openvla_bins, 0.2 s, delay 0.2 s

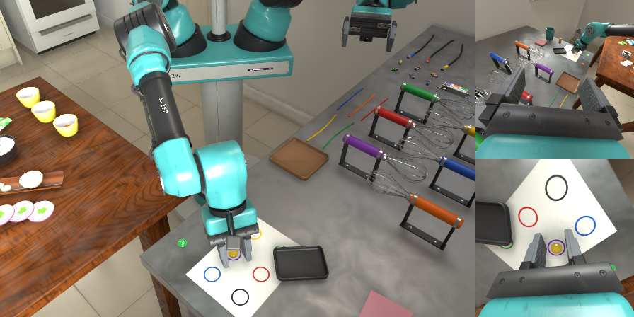R -6 187 760, 12 92 38, -95 22 -22, 34. L 312 -285 936, -26 78 -57, -96 -17 21, 94. Camera 1476, 0 -73 -68

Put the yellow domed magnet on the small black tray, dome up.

129 127 128 128 128 128 94 128 128 128 128 128 128 255
